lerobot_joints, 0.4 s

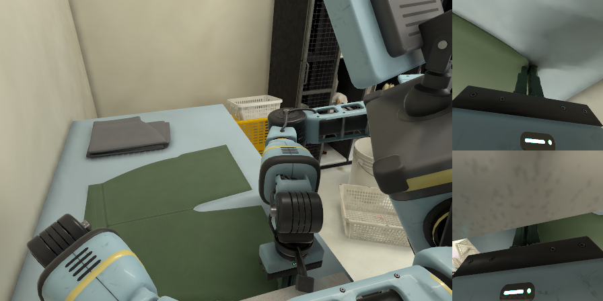R joints 115 -16 -91 91 83 -91 -17, 319 170 14, 0 0 -100, 83 56 0, 4. L joints 115 37 -84 58 -84 71 -38, 696 290 18, 20 -28 -94, 84 55 1, 5. Torso joints 329. Base. Camera 310 568 573, 28 -81 -52, -95 -32 0
{"right_j1.pos": 115.0, "right_j2.pos": -16.2, "right_j3.pos": -91.3, "right_j4.pos": 91.5, "right_j5.pos": 83.3, "right_j6.pos": -91.0, "right_j7.pos": -16.5, "right_grip.pos": 4, "left_j1.pos": 114.8, "left_j2.pos": 37.4, "left_j3.pos": -84.5, "left_j4.pos": 58.4, "left_j5.pos": -83.8, "left_j6.pos": 71.1, "left_j7.pos": -38.4, "left_grip.pos": 5, "t1.pos": 329.1, "forward.pos": 0.0, "left.pos": 0.0, "turn_left.pos": 0.0}

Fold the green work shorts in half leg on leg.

{"right_j1.pos": 114.6, "right_j2.pos": -16.3, "right_j3.pos": -91.5, "right_j4.pos": 90.9, "right_j5.pos": 82.8, "right_j6.pos": -91.0, "right_j7.pos": -17.1, "right_grip.pos": 5, "left_j1.pos": 114.5, "left_j2.pos": 37.5, "left_j3.pos": -84.5, "left_j4.pos": 58.5, "left_j5.pos": -83.7, "left_j6.pos": 71.1, "left_j7.pos": -38.4, "left_grip.pos": 5, "t1.pos": 329.0, "forward.pos": 0.0, "left.pos": 0.0, "turn_left.pos": 0.0}
